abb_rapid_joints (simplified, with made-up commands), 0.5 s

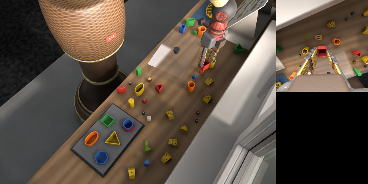R joints -23 36 36 79 0 28 31, 582 236 893, 0 0 -100, -14 -99 0, 35. Torso joints 372. Base. Camera 859 -409 1684, -39 34 -85, 68 74 -2
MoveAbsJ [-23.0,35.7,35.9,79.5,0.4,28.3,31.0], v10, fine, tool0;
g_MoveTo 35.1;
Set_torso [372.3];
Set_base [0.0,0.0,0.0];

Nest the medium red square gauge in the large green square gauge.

MoveAbsJ [-12.1,28.2,39.9,88.8,0.2,23.3,15.6], v300, fine, tool0;
g_MoveTo 0.0;
Set_base [-0.1,0.0,0.0];
